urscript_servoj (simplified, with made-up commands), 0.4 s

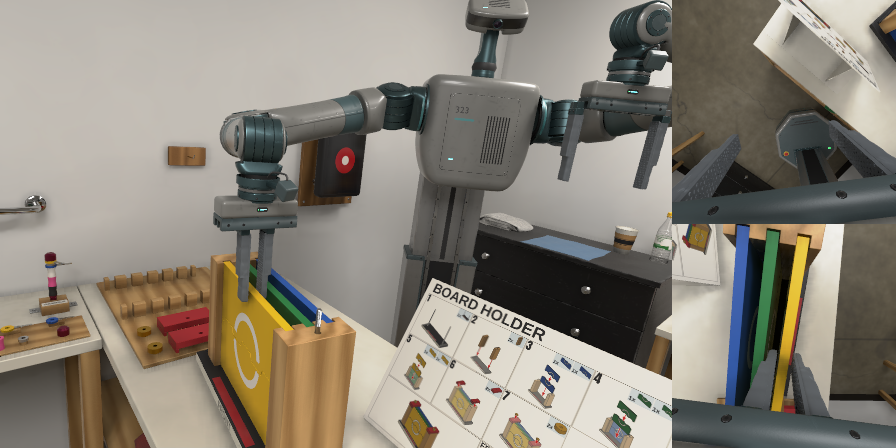R joints 64 56 -63 83 75 -93 -12, 641 -475 250, 0 0 -100, 57 -82 0, 22. L joints 104 35 -83 116 -73 98 -97, 504 134 495, 0 0 -100, 0 -100 0, 128. Torso joints 889. Base. Camera 1304 -317 551, -97 -4 -24, -6 99 10
right: servoj([1.1207, 0.9768, -1.1049, 1.4498, 1.3132, -1.6226, -0.2023])
right: rq_move(212)
left: servoj([1.8155, 0.6154, -1.4458, 2.0277, -1.2726, 1.7173, -1.6946])
left: rq_move(0)
set_torso([0.889])
set_base([0.000, 0.000, 0.0000])

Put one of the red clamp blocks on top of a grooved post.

right: servoj([1.1858, 1.0683, -1.0399, 1.5546, 1.3792, -1.7490, -0.0159])
left: servoj([1.8163, 0.6147, -1.4456, 2.0283, -1.2721, 1.7174, -1.6933])
set_base([0.000, 0.000, 0.0005])
